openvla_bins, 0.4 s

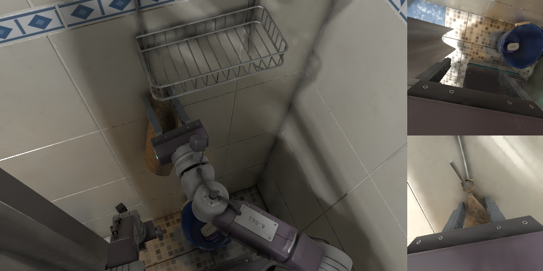R -100 -81 773, -43 -80 41, 90 -38 20, 46. L -200 353 1135, 0 46 89, 94 -29 16, 110. Camera 1689, 0 -46 -89

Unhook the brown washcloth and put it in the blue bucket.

127 128 128 128 128 128 74 128 128 128 128 128 128 255
